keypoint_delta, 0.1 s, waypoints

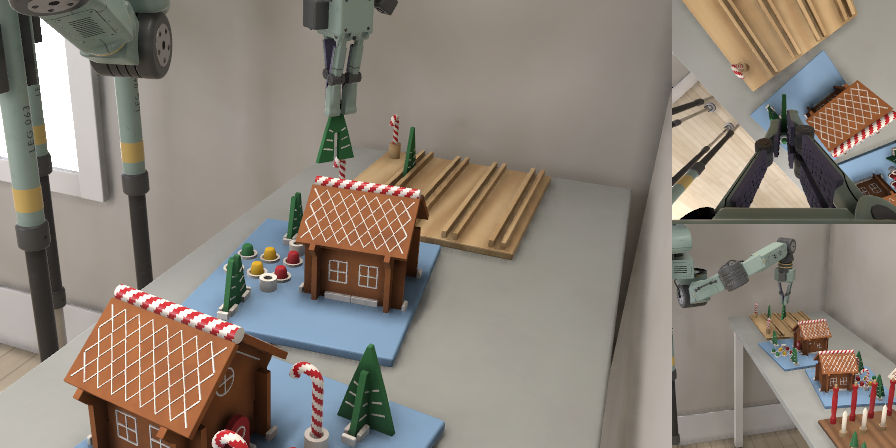R 10 261 1006, 0 100 0, 53 0 -85, 7. Base. Camera 474, 1 40 91, 100 -3 0

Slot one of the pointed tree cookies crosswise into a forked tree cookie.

R487496475499500504498500493 B500500500
